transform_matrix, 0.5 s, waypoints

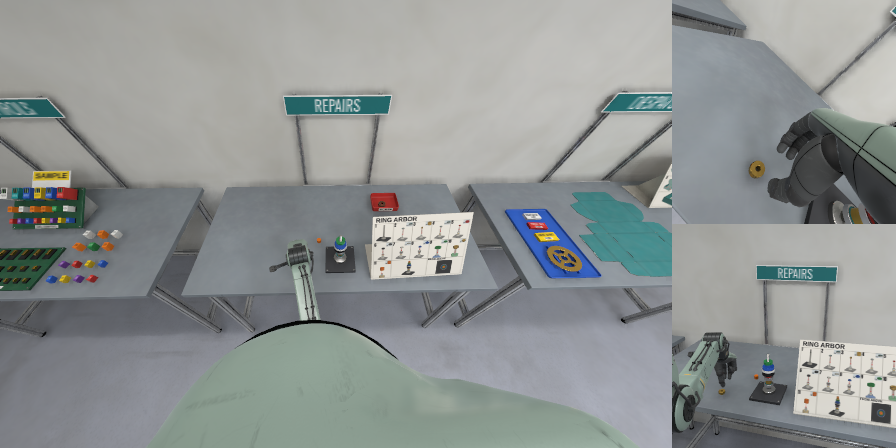R 624 -17 78, -1 -1 -100, 100 -8 -1, 43, tips 20 25 149, 31 87 150, 8 88 150, -13 48 80. Base. Head -18 51. Camera 102 -23 954, 60 -20 -78, -31 -95 0
matrix: 0.082 0.997 -0.010 0.624 0.997 -0.082 -0.008 -0.017 -0.008 -0.009 -1.000 0.078; gripper: 0.043; thumb: 0.020 0.025 0.149; index: 0.031 0.087 0.150; middle: 0.008 0.088 0.150; ring: -0.013 0.048 0.080
base: 0.000 0.000 0.000
head: -0.317 0.890

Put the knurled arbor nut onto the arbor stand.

matrix: 0.046 0.999 0.000 0.625 0.999 -0.046 -0.001 0.003 -0.001 0.000 -1.000 0.043; gripper: 0.044; thumb: 0.019 0.025 0.149; index: 0.031 0.088 0.150; ring: -0.013 0.048 0.079
